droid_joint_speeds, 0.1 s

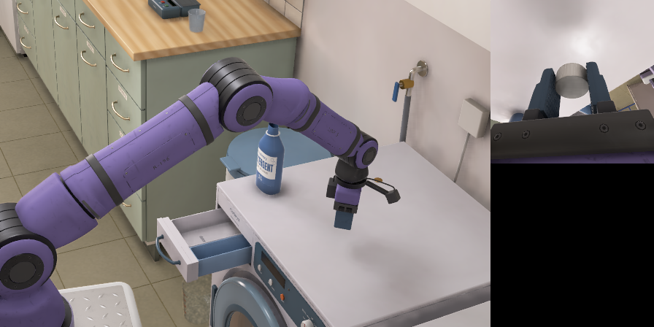R joints 78 58 10 71 -10 52 -128, 458 -800 944, 0 1 -100, -88 48 0, 34. Camera -910 -92 2035, 80 -27 -53, -28 -96 6

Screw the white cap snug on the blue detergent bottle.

[-0.17, -0.16, 0.14, -0.05, -0.07, 0.26, -0.19, 1.00]
